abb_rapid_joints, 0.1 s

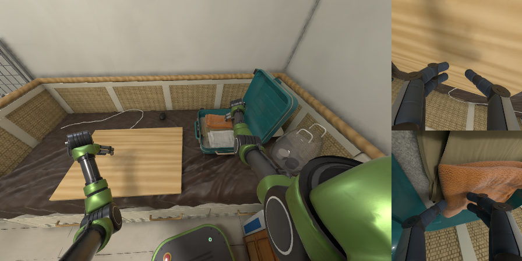R joints 24 52 41 -25 -65 -88, 783 -532 96, 47 11 -88, 14 97 20, 37, tips 0 -27 146, 12 26 147, -12 27 147. L joints 12 30 90 -17 -90 -110, 692 338 141, 32 -29 -90, 23 95 -22, 30, tips 0 24 145, 12 -23 146, -12 -23 146. Torso joints 308. Base. Head -18 46. Camera 111 -25 793, 66 -21 -72, -31 -95 0
T_ROB_R: MoveAbsJ [23.8,51.9,41.3,-25.0,-65.4,-88.4], vmax, fine, tool0;
T_ROB_R: g_MoveTo 36.8;
T_ROB_R: Set_thumb [0.0,-27.4,145.7];
T_ROB_R: Set_index [11.5,26.4,146.8];
T_ROB_R: Set_middle [-11.5,26.6,146.7];
T_ROB_L: MoveAbsJ [12.4,29.6,90.4,-17.1,-90.5,-110.2], vmax, fine, tool0;
T_ROB_L: g_MoveTo 30.1;
T_ROB_L: Set_thumb [0.0,24.2,145.3];
T_ROB_L: Set_index [11.5,-22.8,146.4];
T_ROB_L: Set_middle [-11.5,-23.3,146.2];
Set_torso [308.2];
Set_base [0.0,0.0,0.0];
Set_head [-17.9,46.0];

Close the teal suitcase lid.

T_ROB_R: MoveAbsJ [23.9,51.2,43.4,-24.4,-66.3,-89.3], vmax, fine, tool0;
T_ROB_R: g_MoveTo 37.6;
T_ROB_R: Set_thumb [0.0,-27.6,145.9];
T_ROB_R: Set_index [11.5,27.0,147.4];
T_ROB_R: Set_middle [-11.5,27.2,147.3];
T_ROB_L: Set_thumb [0.0,24.8,145.1];
T_ROB_L: Set_index [11.5,-22.6,146.4];
T_ROB_L: Set_middle [-11.5,-23.1,146.2];
Set_base [0.0,0.2,0.0];
